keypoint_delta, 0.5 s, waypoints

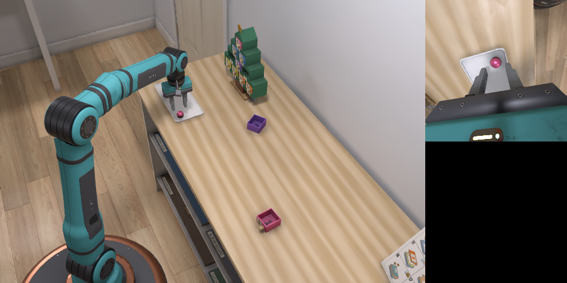R -173 1260 1443, 0 100 -1, -93 0 -37, 40. Base. Camera 1322, -2 71 70, 100 3 0

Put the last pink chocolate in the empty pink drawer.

R501537499499500503499500502 B500500500
